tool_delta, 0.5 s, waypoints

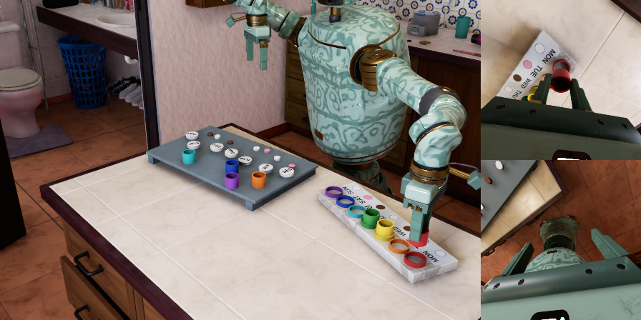R 49 477 1692, 0 100 0, -34 0 94, 110. L 355 599 883, 0 100 0, -60 0 -80, 35. Base. Camera 701, 0 44 90, 100 1 0

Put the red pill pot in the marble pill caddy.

R500500500 L501501533500500500498 B500500500
